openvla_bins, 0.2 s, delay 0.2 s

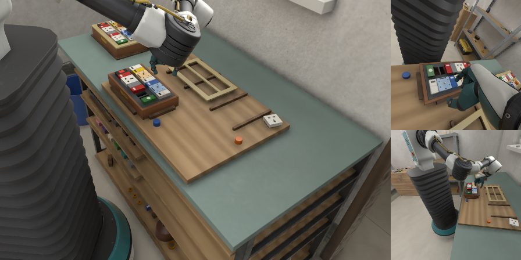R -104 -198 1131, -6 84 54, -99 -10 5, 31, tips 15 15 124, 15 78 125, 7 44 74, -10 41 66, -21 39 60. Base. Camera 743, 4 -74 -67

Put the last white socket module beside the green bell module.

140 132 126 120 145 138 88 128 128 128 128 129 128 128 128 128 128 128 128 128 128 128 128 128 128
